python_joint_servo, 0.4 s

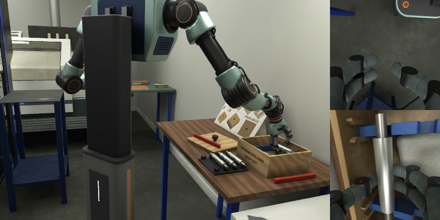R joints 0 36 76 20 -60 -143, 467 -562 76, 28 -30 -91, -71 58 -41, 15, tips 0 -16 145, 12 16 146, -12 16 146. L joints -21 21 123 20 -100 12, 303 299 137, 0 0 -100, -100 0 0, 18, tips 0 18 145, 12 -17 147, -12 -17 147. Torso joints 936. Base. Camera -787 -681 525, 82 52 -24, 54 -84 3
right.servo_j([0.000, 0.635, 1.322, 0.351, -1.047, -2.489])
right.gripper.move(0.015)
right.move_thumb(0.000, -0.016, 0.145)
right.move_index(0.012, 0.016, 0.146)
right.move_middle(-0.012, 0.016, 0.146)
left.servo_j([-0.371, 0.368, 2.149, 0.347, -1.739, 0.203])
left.gripper.move(0.018)
left.move_thumb(0.000, 0.018, 0.145)
left.move_index(0.012, -0.017, 0.147)
left.move_middle(-0.012, -0.017, 0.147)
torso.move(0.936)
base.move(0.000, 0.000, 0.000)

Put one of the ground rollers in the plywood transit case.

right.servo_j([-0.007, 0.637, 1.281, 0.402, -0.977, -2.507])
right.gripper.move(0.000)
right.move_thumb(0.000, 0.014, 0.128)
right.move_index(0.012, -0.010, 0.134)
right.move_middle(-0.012, -0.008, 0.134)
left.servo_j([-0.370, 0.367, 2.147, 0.347, -1.740, 0.202])
left.move_thumb(0.000, 0.017, 0.145)
